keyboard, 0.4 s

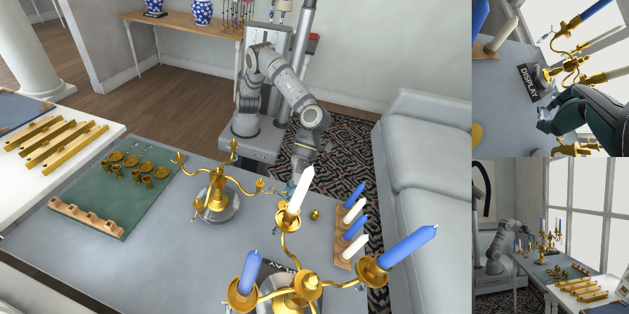R 180 498 370, -24 97 3, -11 0 -99, 12, tips 14 23 105, 12 58 106, 6 37 57. Base. Camera 656, 5 70 71, 100 -7 0

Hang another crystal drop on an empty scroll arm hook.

> a3 f9 s1 x12
